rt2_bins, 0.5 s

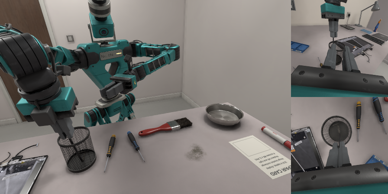R 474 -426 145, -21 17 -96, 64 77 -1, 5. L 409 -255 179, 22 -97 -9, -98 -22 0, 20. Camera 846 -504 369, -64 65 -41, 73 68 -7

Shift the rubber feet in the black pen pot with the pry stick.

0 131 126 127 137 140 130 255 128 128 128 128 128 128 201
